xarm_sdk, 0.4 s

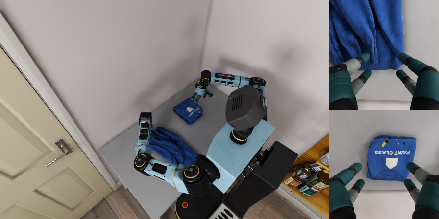R 478 -325 180, 11 1 -99, 0 100 1, 80, tips 18 -48 131, 19 48 131, -19 47 131, -19 -48 131. L 541 107 66, 0 -2 -100, 0 100 -2, 49, tips 18 33 131, 19 -33 131, -19 -33 131, -19 33 131. Base. Camera -25 480 1146, 48 -44 -76, -69 -72 -2
right.set_servo_cartesian([477.6, -325.2, 179.6, 179.7, 6.4, 179.9])
right.set_gripper_position(609)
right.move_thumb(18.2, -48.0, 131.1)
right.move_index(18.6, 48.2, 131.0)
right.move_middle(-18.6, 47.5, 131.3)
right.move_ring(-18.6, -48.1, 131.0)
left.set_servo_cartesian([540.7, 107.2, 65.8, -178.9, -0.3, -179.8])
left.set_gripper_position(374)
left.move_thumb(18.4, 32.7, 131.3)
left.move_index(18.6, -32.7, 131.0)
left.move_middle(-18.6, -32.9, 131.0)
left.move_ring(-18.6, 32.7, 131.0)
base.move(0.0, 0.0, 0.0)

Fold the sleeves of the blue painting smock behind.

right.set_servo_cartesian([477.5, -325.3, 179.7, 179.7, 6.4, 179.9])
right.set_gripper_position(610)
right.move_thumb(18.3, -48.2, 131.1)
right.move_index(18.6, 48.6, 131.0)
right.move_middle(-18.6, 47.8, 131.2)
right.move_ring(-18.6, -48.4, 131.0)
left.set_servo_cartesian([542.7, 131.9, 58.2, -179.4, -0.1, -179.8])
left.set_gripper_position(379)
left.move_thumb(18.4, 33.5, 131.3)
left.move_index(18.6, -33.0, 131.1)
left.move_middle(-18.6, -33.4, 131.1)
left.move_ring(-18.6, 33.1, 131.0)
base.move(-0.2, 0.0, 0.0)
